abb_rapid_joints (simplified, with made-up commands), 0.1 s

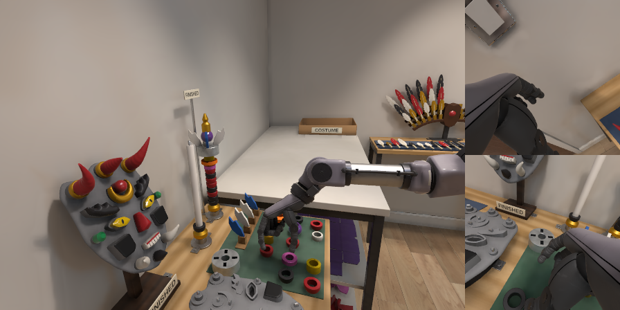R joints -12 16 102 37 -55 6, 409 -276 72, -6 40 -91, 100 0 -6, 38, tips 15 10 124, 24 82 126, 5 43 74, -11 40 66, -27 38 59. L joints 25 25 92 25 -80 1, 592 424 282, 0 0 -100, -100 0 0, 96, tips 15 12 123, 26 -105 124, 5 -106 125, -16 -106 122, -40 -102 103. Torso joints 650. Base. Camera 307 264 500, 35 -89 -30, -94 -34 -6
T_ROB_R: MoveAbsJ [-11.7,16.4,102.5,36.6,-55.1,5.8], v10, fine, tool0;
T_ROB_R: g_MoveTo 37.5;
T_ROB_R: Set_thumb [14.9,10.3,124.5];
T_ROB_R: Set_index [23.7,82.4,125.9];
T_ROB_R: Set_middle [5.0,43.3,74.1];
T_ROB_R: Set_ring [-11.3,40.2,66.1];
T_ROB_R: Set_little [-27.0,37.6,59.4];
T_ROB_L: MoveAbsJ [25.1,25.2,92.2,25.0,-80.1,1.0], v10, fine, tool0;
T_ROB_L: g_MoveTo 96.0;
T_ROB_L: Set_thumb [15.0,12.0,123.1];
T_ROB_L: Set_index [25.9,-105.4,124.4];
T_ROB_L: Set_middle [5.0,-106.2,125.3];
T_ROB_L: Set_ring [-16.1,-106.4,121.7];
T_ROB_L: Set_little [-39.7,-102.0,103.2];
Set_torso [650.1];
Set_base [0.0,0.0,0.0];

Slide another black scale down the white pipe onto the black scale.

T_ROB_R: MoveAbsJ [-12.6,16.0,99.0,42.3,-54.2,-4.0], v300, fine, tool0;
T_ROB_R: g_MoveTo 37.6;
T_ROB_R: Set_thumb [14.8,10.5,124.5];
T_ROB_R: Set_index [23.8,82.8,125.9];
T_ROB_R: Set_middle [5.0,43.7,73.5];
T_ROB_R: Set_ring [-11.4,40.2,66.0];
T_ROB_R: Set_little [-27.3,37.6,59.5];
T_ROB_L: MoveAbsJ [25.1,25.1,92.2,24.9,-80.1,0.9], v10, fine, tool0;
Set_base [0.0,-0.2,0.0];
